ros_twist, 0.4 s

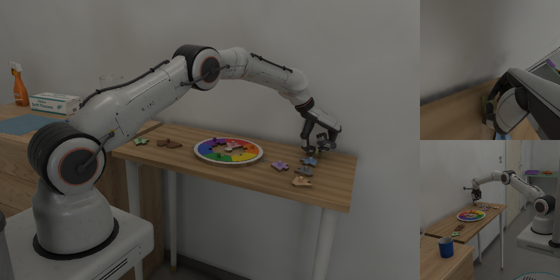R 860 -295 11, -1 0 -100, 64 -77 0, 0, tips 24 51 154, 26 79 156, 9 61 100, -14 57 89, -30 56 80. Base. Camera -297 -545 469, 80 49 -35, 53 -85 2

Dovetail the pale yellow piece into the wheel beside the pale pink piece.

twist: {linear: {x: -0.004, y: 0.005, z: 0.053}, angular: {x: 0.00, y: 0.00, z: 0.02}}
gripper: {position: 0.000}
thumb: {thumb_x: 0.000, thumb_y: 0.000, thumb_z: 0.000}
index: {index_x: 0.000, index_y: 0.000, index_z: 0.000}
middle: {middle_x: 0.000, middle_y: -0.001, middle_z: -0.013}
ring: {ring_x: -0.001, ring_y: 0.002, ring_z: -0.012}
little: {little_x: -0.002, little_y: 0.002, little_z: -0.006}
cmd_vel: {linear: {x: 0.000, y: 0.000}, angular: {z: 0.000}}
